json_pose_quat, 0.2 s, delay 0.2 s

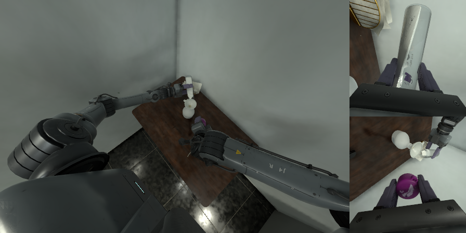R 425 72 1129, 62 36 -70, 11 84 53, 47. L 631 304 986, 87 -46 -16, 17 -1 98, 49. Base. Camera 200 39 1698, 26 25 -93, 70 -72 0
{"right": {"position": [0.425, 0.072, 1.129], "rotation": [0.299, 0.144, 0.911, 0.246], "gripper": 0.047}, "left": {"position": [0.631, 0.304, 0.986], "rotation": [0.566, 0.639, 0.415, 0.315], "gripper": 0.049}, "base": [0.000, 0.000, 0.000]}

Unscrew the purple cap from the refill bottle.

{"right": {"gripper": 0.037}, "left": {"position": [0.630, 0.302, 0.989], "rotation": [0.563, 0.642, 0.403, 0.329], "gripper": 0.039}}
